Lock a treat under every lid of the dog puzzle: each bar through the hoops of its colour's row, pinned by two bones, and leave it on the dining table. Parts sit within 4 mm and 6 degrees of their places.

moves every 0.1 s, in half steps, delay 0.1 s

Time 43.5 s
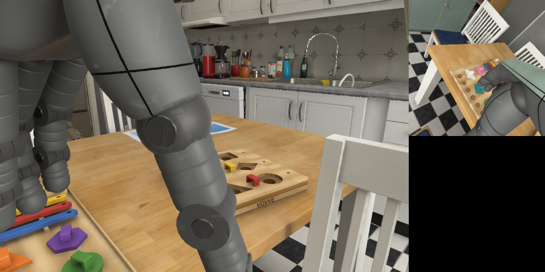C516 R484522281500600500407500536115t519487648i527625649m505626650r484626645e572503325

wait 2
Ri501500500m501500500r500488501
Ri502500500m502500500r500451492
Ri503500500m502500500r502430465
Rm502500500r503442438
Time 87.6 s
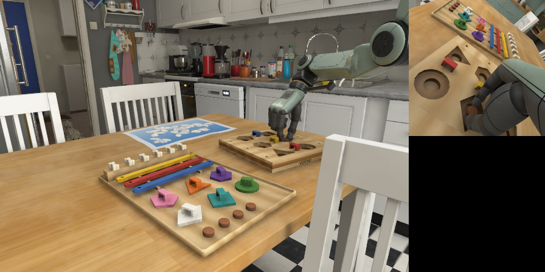C516 R568570479500600500414500450008t519536649i521573650m508553585r487549576e612497417

Rt500496500i499505500
Rt500496500i499505500
R498500501
R501490502t499497500i499503501
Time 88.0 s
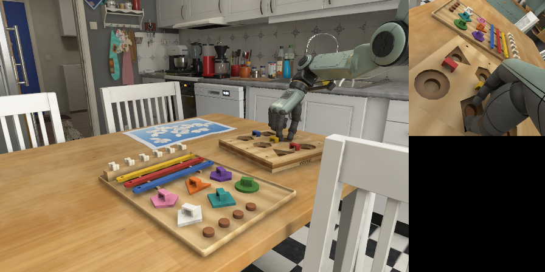C516 R568570479500600500414500450012t520534648i521577650m508553585r487549576e612497417

R501472502t499497500
R500464500i500499500
R499468498t500501500i500499499m500500502r500500501
R499478498t500503500i500499499m500500503r500500502
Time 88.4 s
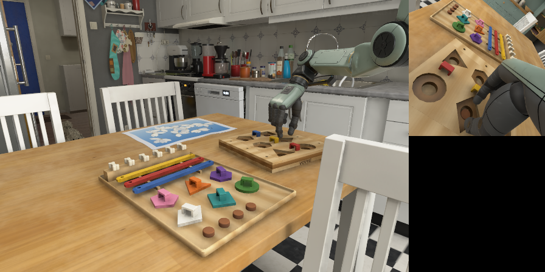C516 R568565479500600500414500450016t519530648i520579651m508553585r487549576e613498416

R500490500t500504500r500500503
R500498500i500499500m500500502
hold
hold
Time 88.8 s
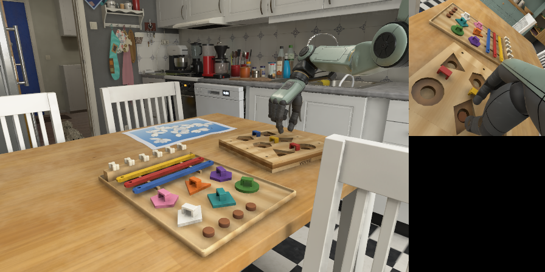C516 R568562479500600500414500450012t519534648i520579650m508552588r487549579e613498416

R490490480500496500500t500499500i500501500
R481480458500492500500i500501500m500500501
R470482432500486500500
R460490413500482500500
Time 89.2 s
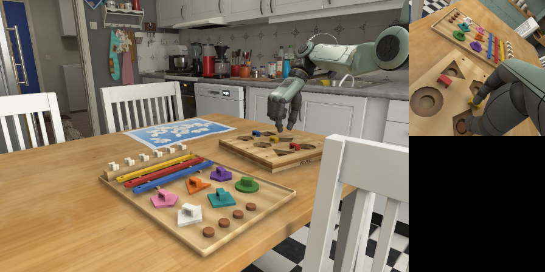C516 R564559470500600500417500444013t519534648i520579650m508552590r487549579e612501409

R455498406500480500500
R457500405498480501500
R457502405498480501500
R457502407498480501500
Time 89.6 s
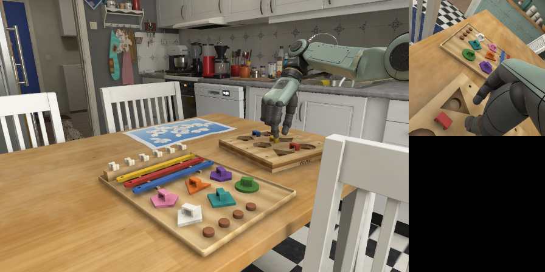C516 R556559452500600501425500434013t519533648i520579650m508552590r487549579e611504399

R457502405498480501500
R457502405498480501500
R455502406498480501500
R455500406496480502500
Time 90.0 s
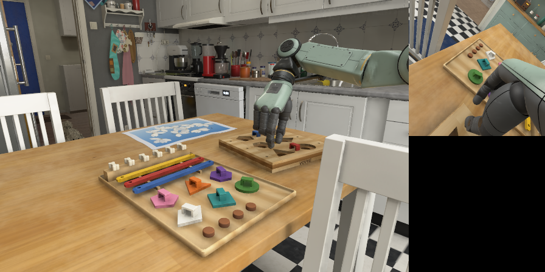C516 R546559430500600501437501423013t519533648i520579650m508552590r487549579e611507389

R455500406496480502500
R457502405498480501500
R457502405499480503500
R455502406499480503500
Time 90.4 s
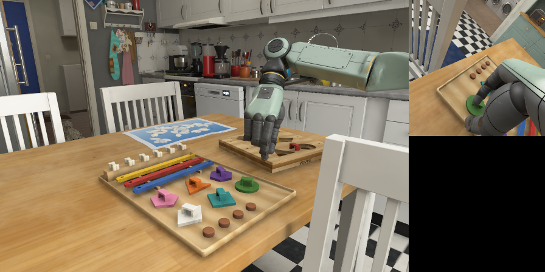C516 R535559407500600500451500413013t519533648i520579650m508552590r487549579e611508381

R455504406496480502500
R455508408496480502500
R458518414498482501500
R464528424498484501500
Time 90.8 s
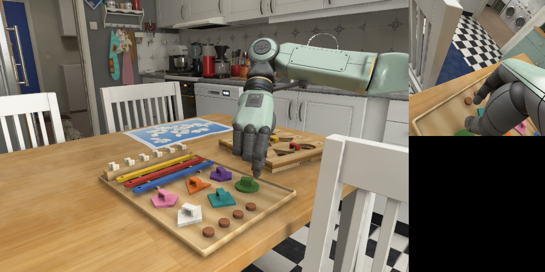C516 R526561388500600500464500407013t519533648i520579650m508552590r487549579e609507379

R475534450497490503500
R486534476497494503500
R495522493
hold
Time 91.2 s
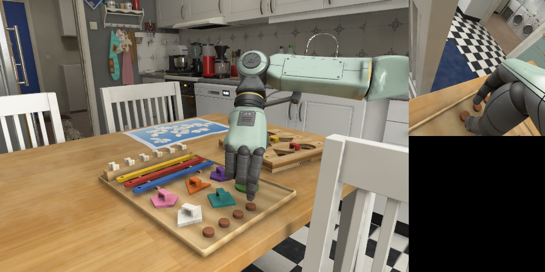C516 R522568379500600499471499404013t519533648i520579650m508552590r487549579e606507378

hold
R500500500
R500502500
R500512500
R500524500
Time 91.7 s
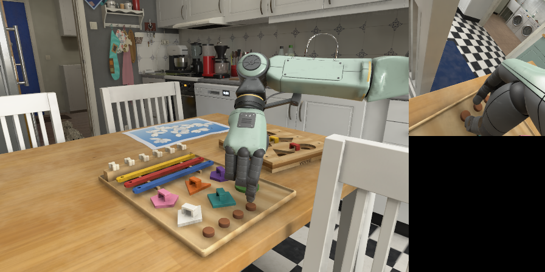C516 R522569379499600499471499404013t519533648i520579650m508552590r487549579e606507378

R500526500
R498520501
R498518501
R500516500
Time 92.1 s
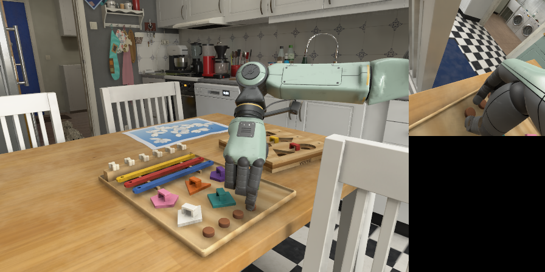C516 R522573379500600499471499404013t519533648i520579650m508552590r487549579e605507378

R500510500
R500502500
hold
hold
Rt500503500i500496500
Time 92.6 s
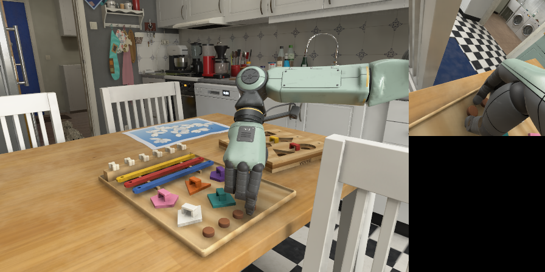C516 R522576379499600499471499404013t519533648i520579650m508552590r487549579e605507378

Rt500504500i500495500
Ri501494500
Rt500503501i501493500
Rt500503500i501493499
Rt500501500i501492499
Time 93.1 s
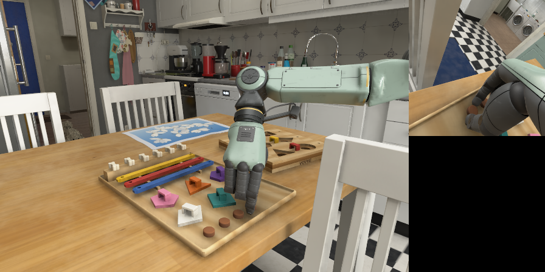C516 R522575378499600498471498404007t520537649i521575651m508552590r487549579e605507378

Rt500502499i501496499m500500499r500500499
Rm500500497r500500498
R501492502r500500497
R501472502i500497499m500500497
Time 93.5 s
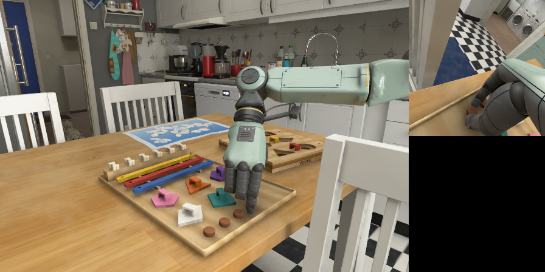C516 R522575379499600499471498404007t520537649i521572651m508552588r487549578e605507378

R506450510500504500500
R521436526500512500500
R537440547499520498500
R550458568501528497500
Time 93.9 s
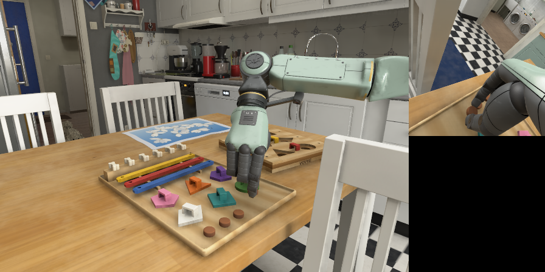C516 R524566382499600499466499406007t519537649i521572650m508553586r487549576e608507378

R559476580501532497500
R560490583500534500500
R561498585502534499500
R561502585501534497500
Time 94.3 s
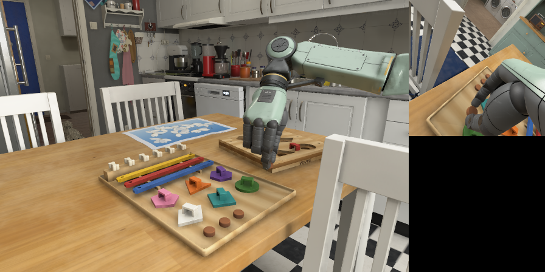C516 R537559400498600499443498418007t519537649i521572650m508552586r487549576e619509375

R561502585501534497500
R561502585503534497500
R561500585503534497500
R564500586501536497500
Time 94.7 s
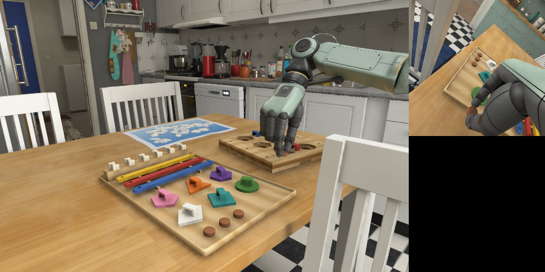C516 R551559419499600499423498436007t519537649i521572650m508552586r487549576e622509374

R564502586501536497500
R561502585503534497500
R562502587503534497500
R562502587501534497500
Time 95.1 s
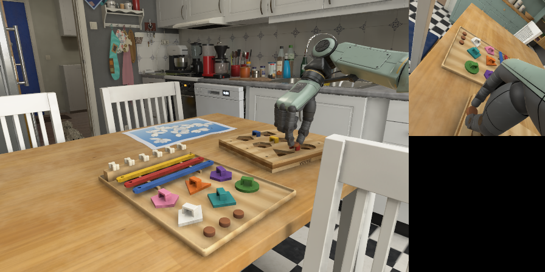C516 R565559438499600499409499458007t519537649i521572650m508552586r487549576e622509377

R560506583501534497500
R556514578503532497500
R545522562504526498500
R526532537502516499500
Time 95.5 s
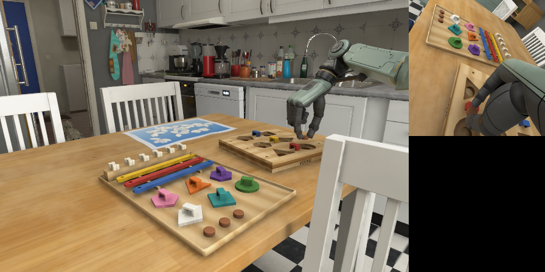C516 R576561454500600499402499479007t519537649i521572650m508552586r487549576e622508382

R511536517
R502536506
R500526500
R502512499
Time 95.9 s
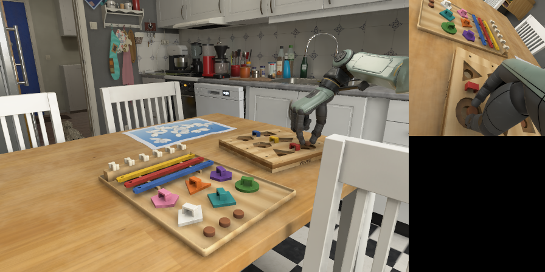C516 R580568459500600499401500486007t519537649i521572650m508552586r487549576e622508384

hold
hold
hold
R496500502
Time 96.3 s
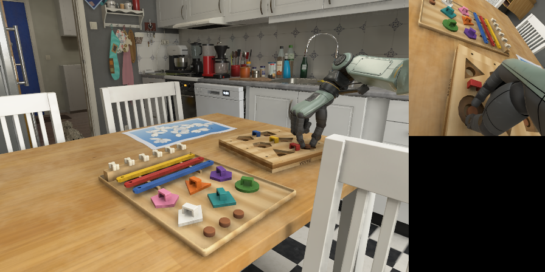C516 R580570459500600500401500486007t519537649i521572650m508552586r487549576e622508383

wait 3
Rt500502500i500499500
Rt500501500i500499500
Rt500499500i500501500
hold
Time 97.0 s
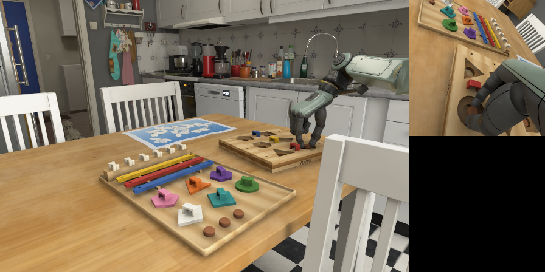C516 R579570459500600500401500486007t519536649i521573651m508552586r487549576e622508384

Rt500499500i500501500
Rt500498500i500502500
Rt500497500i499503500
Ri499505500m500500501r500500501
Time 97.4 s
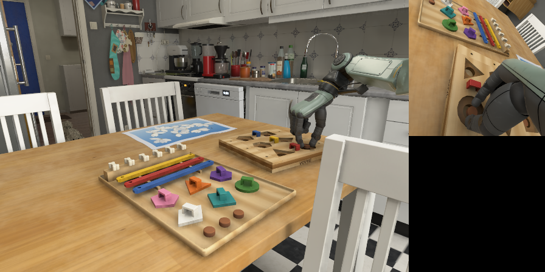C516 R579570459500600500401500486009t519535649i521574651m508552586r487549576e622508384

Rm500500502
Rr500500501
R500490500
R500476500t501499500
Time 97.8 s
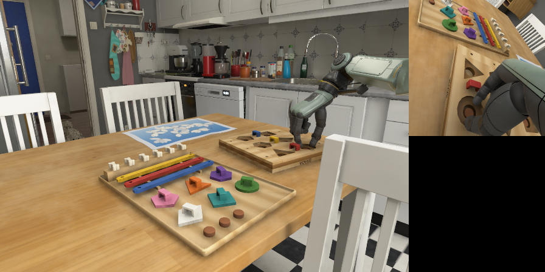C516 R579570459500600500401500486013t519533649i520578651m508552587r487549577e622508384

R500468500t500501500r500500501
R500470500t500502500m500500501r500500502
R499480498i500500499
Rm499500502
